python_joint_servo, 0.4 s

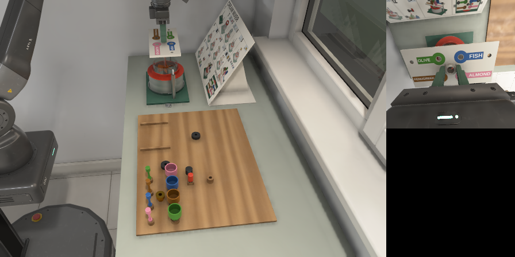R joints -43 48 48 0 83 43, 575 387 227, 0 0 -100, -1 -100 0, 27. Torso joints 458. Base. Camera 541 -761 773, 10 74 -66, 99 -12 0
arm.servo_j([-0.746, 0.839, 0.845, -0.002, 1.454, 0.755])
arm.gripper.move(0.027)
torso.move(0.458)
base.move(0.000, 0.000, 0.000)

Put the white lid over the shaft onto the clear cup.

arm.servo_j([-0.746, 0.879, 0.919, -0.002, 1.340, 0.755])
arm.gripper.move(0.000)
